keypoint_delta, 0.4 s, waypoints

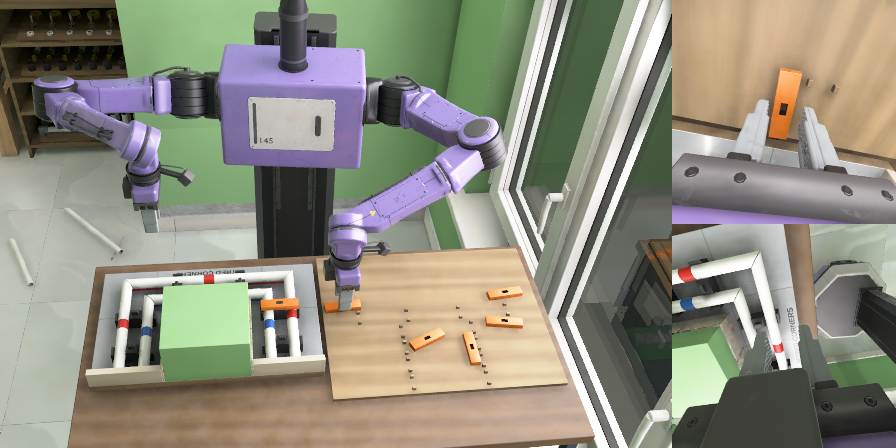R -346 1146 1194, -1 100 0, -11 0 99, 31. L 71 1304 1127, 0 100 0, 17 0 -99, 33. Base. Camera 1349, 3 69 72, 100 -4 0

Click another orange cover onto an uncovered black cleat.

R500500500 L500522500500500500501500500 B500500500
